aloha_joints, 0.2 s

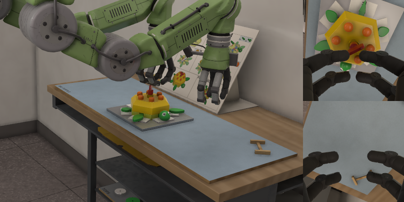R joints 7 -8 58 68 105 165 65, 495 -250 129, 0 0 -100, 84 54 0, 40, tips 19 -28 131, 18 28 131, -18 28 131, -18 -28 131. L joints -28 -3 59 56 121 147 -16, 479 -13 112, 0 0 -100, 97 26 0, 13, tips 19 15 130, 18 -14 130, -18 -12 130, -18 12 129. Torso joints 727. Base. Camera -344 -1142 522, 55 77 -31, 82 -57 5
[-0.488, -0.047, 1.030, 0.975, 2.108, 2.558, -0.279, 0.10, 0.019, 0.015, 0.130, 0.018, -0.014, 0.130, -0.018, -0.012, 0.130, -0.018, 0.012, 0.129, 0.124, -0.134, 1.020, 1.180, 1.825, 2.881, 1.130, 0.32, 0.019, -0.028, 0.131, 0.018, 0.028, 0.131, -0.018, 0.028, 0.131, -0.018, -0.028, 0.131, 0.727, 0.000, 0.000, 0.000]

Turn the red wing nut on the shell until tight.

[-0.470, 0.014, 0.922, 1.050, 2.050, 2.628, 0.159, 0.14, 0.019, 0.017, 0.130, 0.018, -0.016, 0.130, -0.018, -0.016, 0.130, -0.018, 0.015, 0.130, 0.124, -0.135, 1.021, 1.180, 1.825, 2.882, 1.129, 0.32, 0.019, -0.028, 0.131, 0.018, 0.028, 0.131, -0.018, 0.027, 0.131, -0.018, -0.028, 0.131, 0.727, 0.000, 0.000, 0.000]
